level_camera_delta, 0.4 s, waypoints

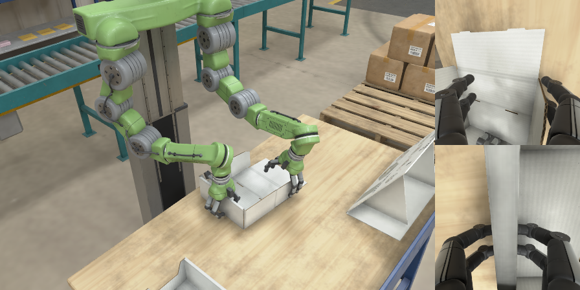R -30 1012 1028, 0 100 0, 76 0 65, 16, tips 19 -18 131, 18 14 131, -18 14 130, -18 -17 131. L 194 970 1142, -25 94 24, 61 35 -72, 115, tips 18 66 146, 18 -65 147, -18 -66 146, -18 66 146. Base. Camera 1839, -3 57 82, 100 5 0

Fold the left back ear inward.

R499504501500500500490t500502500i500492500m500495500r500502500 L437509515486500495499t500500500i500500500m500500500r500499500 B500500500
